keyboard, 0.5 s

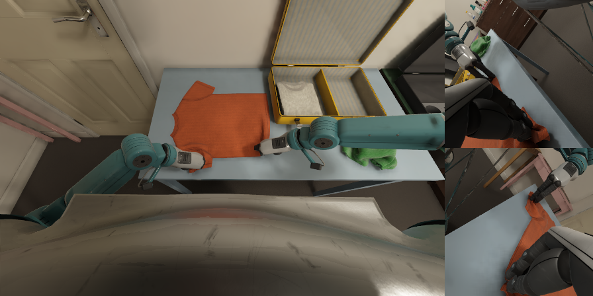R 160 536 220, -3 98 21, -100 -2 -3, 0, tips 12 40 125, 22 50 126, 3 53 127. L -97 525 166, 0 98 20, -100 0 -3, 0, tips 16 -45 125, 23 -53 126, 7 -45 124. Base. Head 1 66. Camera 553, 0 91 41, 100 0 0

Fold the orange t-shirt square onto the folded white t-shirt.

R> d4 f1 z6 thumb -1 -25 5 index 2 23 5 middle -1 20 3
